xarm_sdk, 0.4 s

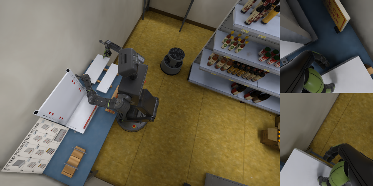R 523 -468 43, 25 64 -72, -8 -73 -68, 45, tips 15 17 124, 24 77 125, 6 77 125, -10 40 66, -21 39 60. L 558 -79 50, 13 -69 -71, -7 -72 69, 46, tips 15 -16 125, 24 -77 126, 6 -77 125, -10 -41 66, -22 -40 59. Base. Camera -95 483 1394, 4 -40 -91, -96 -26 8
right.set_servo_cartesian([522.9, -468.0, 43.4, -136.8, -7.8, -13.3])
right.set_gripper_position(403)
right.move_thumb(15.4, 16.7, 124.2)
right.move_index(23.9, 76.9, 125.2)
right.move_middle(6.1, 77.4, 125.5)
right.move_ring(-9.9, 40.2, 66.2)
right.move_little(-21.5, 38.8, 59.6)
left.set_servo_cartesian([558.4, -79.3, 49.5, 136.1, -8.5, 2.2])
left.set_gripper_position(408)
left.move_thumb(14.6, -16.3, 124.5)
left.move_index(23.7, -77.3, 125.7)
left.move_middle(6.1, -77.5, 125.0)
left.move_ring(-10.0, -40.6, 66.3)
left.move_little(-21.8, -39.6, 59.0)
base.move(0.0, 0.0, 0.0)

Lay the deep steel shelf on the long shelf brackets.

right.set_servo_cartesian([524.3, -451.7, 41.0, -136.9, -7.8, -13.4])
right.set_gripper_position(405)
right.move_thumb(15.5, 16.5, 124.2)
right.move_index(24.2, 76.8, 125.1)
right.move_middle(6.0, 77.5, 125.5)
right.move_ring(-9.9, 40.2, 66.4)
right.move_little(-21.1, 39.1, 59.7)
left.set_servo_cartesian([556.2, -99.3, 40.5, 136.2, -8.6, 2.3])
left.move_thumb(14.7, -16.2, 124.6)
left.move_index(23.7, -77.5, 125.6)
left.move_ring(-10.0, -40.6, 65.8)
left.move_little(-21.4, -39.7, 58.4)
